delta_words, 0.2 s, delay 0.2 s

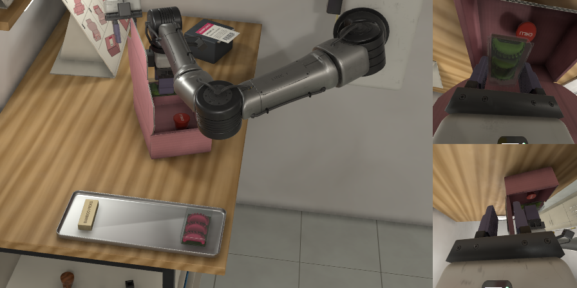R -195 951 1709, 14 89 -43, 96 -3 26, 32. L -85 1003 1577, 0 100 0, 21 0 -98, 58. Base. Camera 1123, 3 60 80, 100 -5 0

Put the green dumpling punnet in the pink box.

R right 0 L left 4 down 59 away 13 ccw 3 close 9 B500500500
